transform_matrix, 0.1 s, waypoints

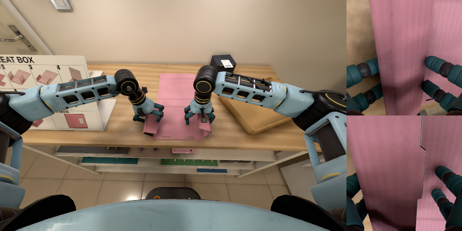R 435 -115 20, 0 -6 -100, 2 100 -6, 81, tips 19 -49 131, 19 49 131, -19 48 131, -19 -49 131. L 440 95 13, -1 -26 -96, -2 -96 26, 42, tips 19 31 115, 19 -27 112, -19 -27 112, -19 31 115. Base. Head 0 54. Camera 125 0 484, 58 0 -81, 0 -100 0
right matrix: -1.000 0.018 0.001 0.435 0.018 0.998 -0.061 -0.115 -0.002 -0.061 -0.998 0.020; gripper: 0.081; thumb: 0.019 -0.049 0.131; index: 0.019 0.049 0.131; middle: -0.019 0.048 0.131; ring: -0.019 -0.049 0.131
left matrix: 1.000 -0.018 -0.005 0.440 -0.019 -0.964 -0.264 0.095 -0.001 0.264 -0.965 0.013; gripper: 0.042; thumb: 0.019 0.031 0.115; index: 0.019 -0.027 0.112; middle: -0.019 -0.027 0.112; ring: -0.019 0.031 0.115
base: 0.000 0.000 0.000
head: 0.001 0.950

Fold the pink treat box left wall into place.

right matrix: -1.000 0.021 0.001 0.436 0.021 0.998 -0.066 -0.115 -0.003 -0.066 -0.998 0.016; gripper: 0.080; index: 0.019 0.049 0.132; middle: -0.019 0.049 0.131
left matrix: 1.000 -0.019 0.002 0.441 -0.018 -0.983 -0.185 0.091 0.006 0.185 -0.983 0.011; gripper: 0.037; thumb: 0.019 0.028 0.114; index: 0.019 -0.025 0.113; middle: -0.019 -0.025 0.113; ring: -0.019 0.026 0.114
head: 0.011 0.949
